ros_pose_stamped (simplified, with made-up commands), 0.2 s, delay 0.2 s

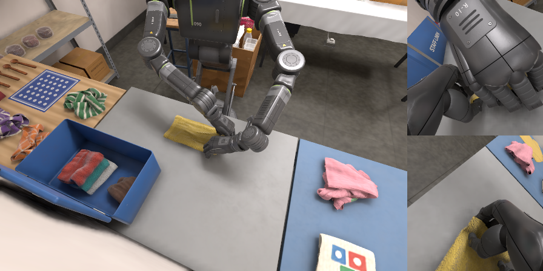R 486 174 797, 0 -12 -99, 4 99 -12, 10, tips 17 41 119, 21 63 123, 4 68 124, -12 69 122, -28 71 109. L 579 164 797, -1 -13 -99, 4 99 -13, 12, tips 16 -39 120, 21 -64 124, 4 -68 124, -13 -68 121, -28 -70 109. Base. Camera 964 209 1514, -53 -13 -84, -24 97 0
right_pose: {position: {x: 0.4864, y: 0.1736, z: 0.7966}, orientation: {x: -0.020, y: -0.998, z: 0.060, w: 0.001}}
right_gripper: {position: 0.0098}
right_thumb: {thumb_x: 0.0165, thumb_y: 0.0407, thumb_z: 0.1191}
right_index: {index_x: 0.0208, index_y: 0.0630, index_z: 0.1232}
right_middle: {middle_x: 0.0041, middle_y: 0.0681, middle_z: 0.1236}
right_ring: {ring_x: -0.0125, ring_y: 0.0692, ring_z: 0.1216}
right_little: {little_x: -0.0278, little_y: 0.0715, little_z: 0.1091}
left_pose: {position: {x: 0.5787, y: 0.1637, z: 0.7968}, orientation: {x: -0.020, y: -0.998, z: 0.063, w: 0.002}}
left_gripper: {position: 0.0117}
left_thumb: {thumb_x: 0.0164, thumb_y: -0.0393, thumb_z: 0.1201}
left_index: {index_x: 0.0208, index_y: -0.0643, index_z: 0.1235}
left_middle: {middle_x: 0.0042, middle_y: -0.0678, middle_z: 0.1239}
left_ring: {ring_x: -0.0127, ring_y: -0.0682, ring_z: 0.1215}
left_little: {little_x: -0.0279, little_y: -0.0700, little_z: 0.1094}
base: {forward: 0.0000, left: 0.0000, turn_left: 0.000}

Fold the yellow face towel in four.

right_pose: {position: {x: 0.4861, y: 0.1689, z: 0.7961}, orientation: {x: -0.020, y: -0.998, z: 0.061, w: 0.001}}
right_gripper: {position: 0.0047}
right_thumb: {thumb_x: 0.0166, thumb_y: 0.0414, thumb_z: 0.1205}
right_index: {index_x: 0.0208, index_y: 0.0586, index_z: 0.1231}
right_middle: {middle_x: 0.0041, middle_y: 0.0636, middle_z: 0.1240}
right_ring: {ring_x: -0.0125, ring_y: 0.0619, ring_z: 0.1217}
right_little: {little_x: -0.0279, little_y: 0.0636, little_z: 0.1091}
left_pose: {position: {x: 0.5787, y: 0.1600, z: 0.7963}, orientation: {x: -0.021, y: -0.998, z: 0.063, w: 0.002}}
left_gripper: {position: 0.0000}
left_thumb: {thumb_x: 0.0167, thumb_y: -0.0423, thumb_z: 0.1203}
left_index: {index_x: 0.0207, index_y: -0.0578, index_z: 0.1224}
left_middle: {middle_x: 0.0042, middle_y: -0.0635, middle_z: 0.1235}
left_ring: {ring_x: -0.0127, ring_y: -0.0614, ring_z: 0.1215}
left_little: {little_x: -0.0279, little_y: -0.0634, little_z: 0.1094}
